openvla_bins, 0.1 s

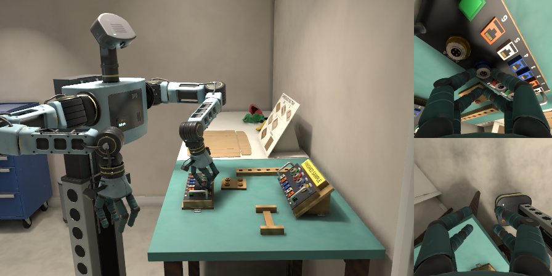R -235 222 933, 3 97 26, -85 -11 51, 38, tips 18 -27 131, 19 27 131, -19 26 131, -19 -26 131. L 2 162 1342, 26 85 46, -71 -16 69, 19, tips 19 18 131, 19 -17 131, -19 -7 127, -19 6 127. Base. Camera 561, -3 -97 -26

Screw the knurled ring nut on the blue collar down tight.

128 128 128 128 128 128 86 128 128 128 128 128 128 128 128 128 128 128 128 129 129 125 129 169 139 9 128 128 128 128 128 128 128 128 128 128 128 128 128 128 128
